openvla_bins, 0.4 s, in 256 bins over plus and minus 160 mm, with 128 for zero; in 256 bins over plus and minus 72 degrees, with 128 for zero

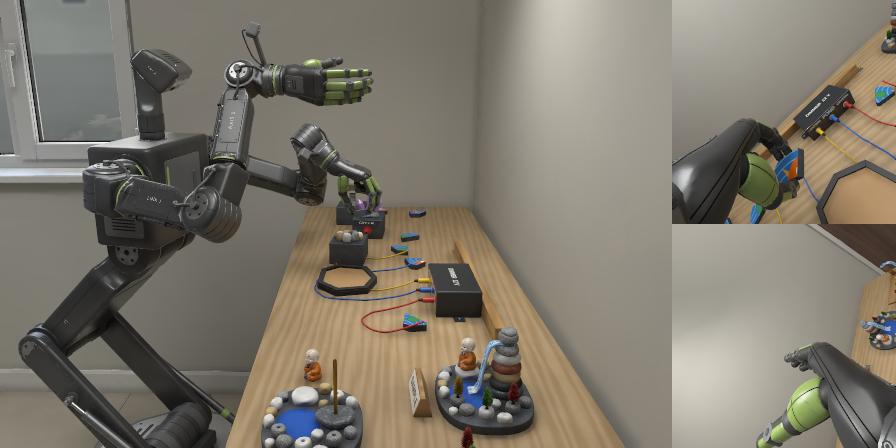R 31 -313 1265, 89 -28 37, 46 45 -77, 96, tips 15 -12 123, 21 106 124, 4 106 125, -13 107 122, -28 104 102. L 65 -39 1579, 23 95 21, -94 16 31, 31, tips 14 -23 124, 23 -68 125, 6 -70 125, -10 -42 58, -22 -41 52. Base. Camera 579, -1 -96 -27

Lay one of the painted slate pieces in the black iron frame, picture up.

128 129 127 128 128 128 255 128 128 128 128 128 128 128 128 128 128 128 128 128 128 128 130 207 118 148 121 140 43 128 128 128 128 128 128 128 128 128 128 128 128 128 128 128 128 128 128
